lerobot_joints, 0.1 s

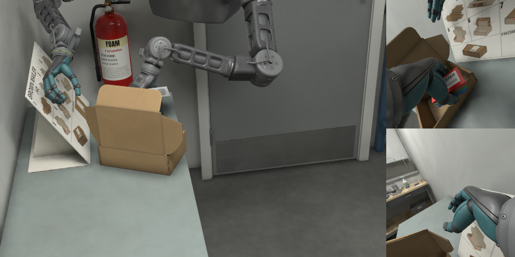R joints 86 41 -94 92 37 -31 116, 707 -64 1063, 31 72 -62, 95 -31 11, 38, tips 15 20 124, 21 73 126, 4 73 126, -13 74 121. L joints 43 28 -51 109 30 -83 39, 544 58 935, -1 0 -100, -95 30 1, 44, tips 15 -17 124, 21 -76 125, 4 -77 125, -13 -77 122. Torso joints 349. Base. Camera 2001 1034 1897, -76 -41 -51, -44 90 -5
{"right_j1.pos": 85.7, "right_j2.pos": 40.5, "right_j3.pos": -93.7, "right_j4.pos": 91.7, "right_j5.pos": 37.1, "right_j6.pos": -31.0, "right_j7.pos": 116.2, "right_grip.pos": 39, "right_thumb_x.pos": 15.0, "right_thumb_y.pos": 20.5, "right_thumb_z.pos": 123.8, "right_index_x.pos": 20.5, "right_index_y.pos": 73.4, "right_index_z.pos": 125.6, "right_middle_x.pos": 3.6, "right_middle_y.pos": 73.2, "right_middle_z.pos": 125.6, "right_ring_x.pos": -12.8, "right_ring_y.pos": 73.7, "right_ring_z.pos": 121.3, "left_j1.pos": 43.4, "left_j2.pos": 27.8, "left_j3.pos": -50.9, "left_j4.pos": 108.5, "left_j5.pos": 30.0, "left_j6.pos": -83.0, "left_j7.pos": 38.9, "left_grip.pos": 46, "left_thumb_x.pos": 14.6, "left_thumb_y.pos": -17.1, "left_thumb_z.pos": 124.3, "left_index_x.pos": 20.7, "left_index_y.pos": -76.4, "left_index_z.pos": 125.4, "left_middle_x.pos": 3.8, "left_middle_y.pos": -76.7, "left_middle_z.pos": 125.4, "left_ring_x.pos": -12.7, "left_ring_y.pos": -76.6, "left_ring_z.pos": 122.0, "t1.pos": 349.4, "forward.pos": 0.0, "left.pos": 0.0, "turn_left.pos": 0.0}

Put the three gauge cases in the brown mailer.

{"right_j1.pos": 85.7, "right_j2.pos": 40.5, "right_j3.pos": -93.7, "right_j4.pos": 91.6, "right_j5.pos": 37.1, "right_j6.pos": -30.9, "right_j7.pos": 116.2, "right_grip.pos": 39, "right_thumb_x.pos": 15.1, "right_thumb_y.pos": 20.6, "right_thumb_z.pos": 123.8, "right_index_x.pos": 20.5, "right_index_y.pos": 73.5, "right_index_z.pos": 125.6, "right_middle_x.pos": 3.5, "right_middle_y.pos": 73.1, "right_middle_z.pos": 125.6, "right_ring_x.pos": -12.8, "right_ring_y.pos": 73.6, "right_ring_z.pos": 121.3, "left_j1.pos": 44.3, "left_j2.pos": 26.4, "left_j3.pos": -50.2, "left_j4.pos": 105.0, "left_j5.pos": 25.6, "left_j6.pos": -85.4, "left_j7.pos": 44.3, "left_grip.pos": 31, "left_thumb_x.pos": 14.7, "left_thumb_y.pos": -40.2, "left_thumb_z.pos": 119.3, "left_index_x.pos": 20.1, "left_index_y.pos": -62.5, "left_index_z.pos": 123.4, "left_middle_x.pos": 4.1, "left_middle_y.pos": -69.6, "left_middle_z.pos": 123.9, "left_ring_x.pos": -12.8, "left_ring_y.pos": -73.2, "left_ring_z.pos": 121.2, "t1.pos": 349.5, "forward.pos": 0.0, "left.pos": 0.1, "turn_left.pos": 0.0}
